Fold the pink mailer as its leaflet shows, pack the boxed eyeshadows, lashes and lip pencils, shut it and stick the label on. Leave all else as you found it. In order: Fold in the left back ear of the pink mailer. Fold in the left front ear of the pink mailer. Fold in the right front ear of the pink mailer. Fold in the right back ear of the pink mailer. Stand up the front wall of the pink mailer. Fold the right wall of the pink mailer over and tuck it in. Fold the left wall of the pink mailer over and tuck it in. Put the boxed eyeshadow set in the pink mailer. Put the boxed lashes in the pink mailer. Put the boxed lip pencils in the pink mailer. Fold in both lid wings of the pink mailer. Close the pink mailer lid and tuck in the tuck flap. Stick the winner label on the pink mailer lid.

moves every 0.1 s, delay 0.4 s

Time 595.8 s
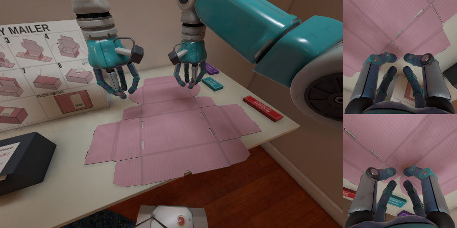C546 R512551337500600500482500598024t500481623i519500623m500519623r481500623e545515276 L467545315500600499520499402023t500519623i518500623m500482623r482500623e390477293 E502546

R493522499 L506528501501500500500
R496519500 L501521500
R498517500 L498517500
R498516499 L498516499
R498516499 L497517499
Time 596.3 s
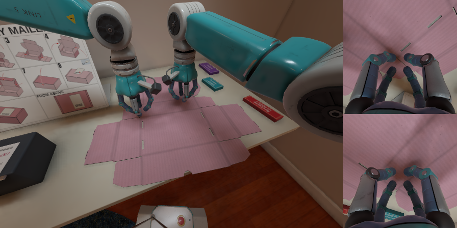C546 R508564336500600500482500598024t500481623i519500623m500519623r481500623e541517274 L473563316500600499519499402025t500519623i519500623m500481623r481500623e399488294 E502546

R498516499499499500500 L497516499
R498510500 L498510500
Re519505503
Ri501500501m500501501 Li501500500
Rr499500501
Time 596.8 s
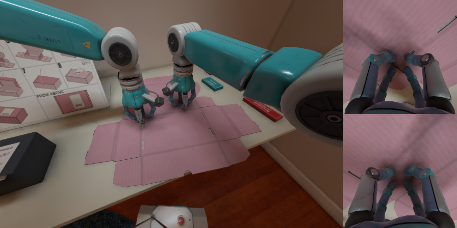C546 R508572336500600500482499598024t500481623i519500623m500519623r481500623e540517273 L474572317500600499519500402025t500519623i519500623m500481623r481500623e402493293 E502546

Lr499500500
Ri502500501m500502501e522503504
R498508500t500499501e528499508
Re530497510
Rm500502502e530495510
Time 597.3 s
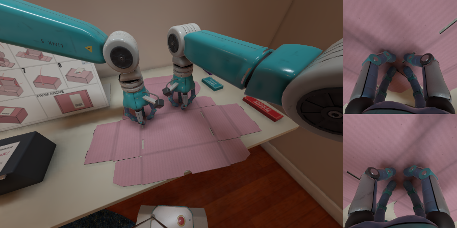C546 R507572337500600500481500598024t500481623i518500623m500518622r481500623e541516274 L474573317500600500519500402025t500519623i519500623m500481623r481500623e403494293 E502546

Ri503500502m500503502r499500501e529494510 Lt500501500
R498508500500500500500e529494510
Re528493510
Ri504500502m500504502e527491510
Re525489510
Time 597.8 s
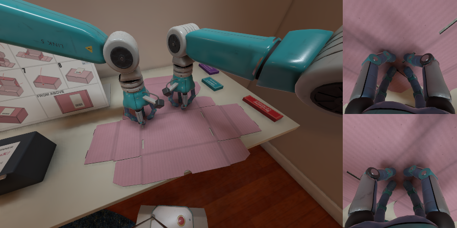C546 R507572337500600500481500598023t500481623i518500623m500518623r481500623e546513278 L474573317500600500519500402024t500519623i519500623m500481623r481500623e403494293 E502546

Rr498500501e524489509 Lt500501501
R497508499m500505502e523489508 Li501500501
Ri505500502e522488508
Re520491507
Rm500506502
